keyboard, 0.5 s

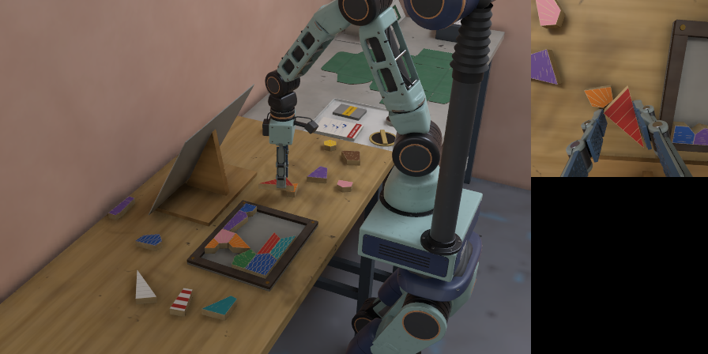R 37 1013 1600, 0 100 0, -13 0 -99, 42. Base. Camera 1086, 0 54 84, 100 1 0

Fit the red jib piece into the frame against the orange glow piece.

> a36 s131 e31 x6
